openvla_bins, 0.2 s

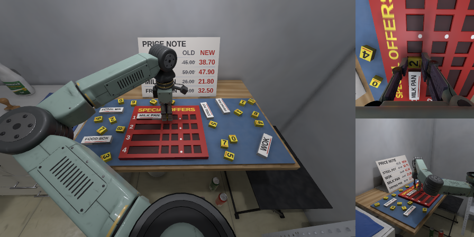R -46 -20 592, 0 70 72, 2 72 -70, 31. Base. Head 4 46. Camera 460, 0 -70 -72

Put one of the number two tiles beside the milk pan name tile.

128 128 128 128 128 128 90 128 128 128 128 128
